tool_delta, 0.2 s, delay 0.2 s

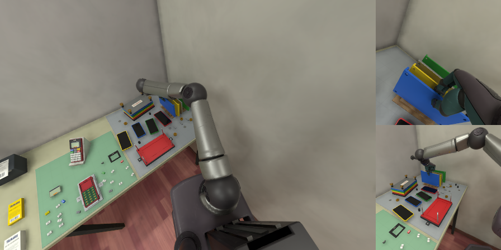R -160 611 703, 8 99 11, 70 -13 70, 0, tips 15 34 124, 23 50 125, 7 48 125, -10 43 56, -22 42 51. Base. Camera 1598, 0 80 60, 100 0 0

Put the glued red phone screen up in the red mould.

R500499504t500515495i499494498m499493496r500500500l500500500 B500500500
